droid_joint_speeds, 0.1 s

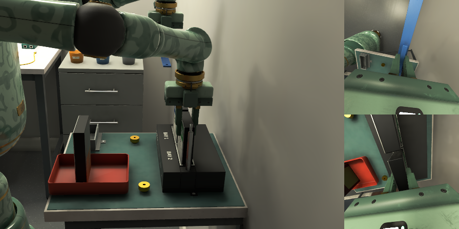R joints 91 9 -104 61 -114 90 -64, 557 -61 951, 0 -1 -100, 100 0 0, 26. L joints 75 46 -56 84 125 -137 -7, 528 325 1061, 0 1 -100, 100 0 0, 11. Torso joints 380. Base. Camera 418 -915 1356, 11 91 -39, 99 -10 5

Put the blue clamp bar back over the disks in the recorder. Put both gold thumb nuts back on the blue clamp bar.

[0.01, 0.03, 0.00, 0.05, 0.00, -0.01, 0.02, 0.50, 0.01, 0.01, -0.01, 0.03, 0.02, 0.00, 0.03, 1.00, 0.000, 0.000, 0.000, 0.00]
